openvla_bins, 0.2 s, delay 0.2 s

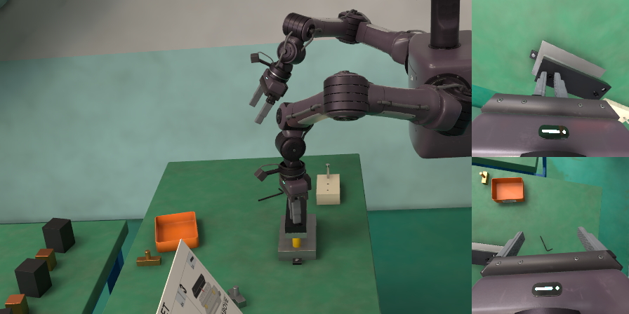R 62 -139 2190, -48 79 38, -12 -48 87, 110. L 158 158 1931, 10 91 40, -22 -38 90, 15. Base. Camera 1053, -9 -91 -41

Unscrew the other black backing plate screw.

128 128 128 128 128 128 255 128 128 128 137 205 162 34 128 128 128
